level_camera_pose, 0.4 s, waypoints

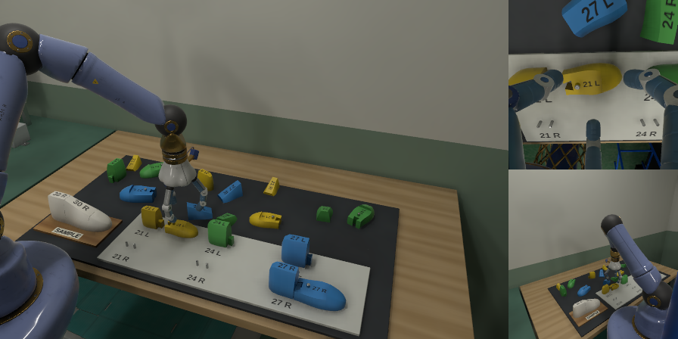R -192 638 856, 0 100 1, 63 0 -78, 71, tips 0 -44 147, 38 22 147, -38 22 146. Base. Camera 731, 0 52 85, 100 0 0
R452660464500600501563500422071t500500500i500500500m500500500 B500500500

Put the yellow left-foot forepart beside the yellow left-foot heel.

R452658464500600501563500422072i500499499
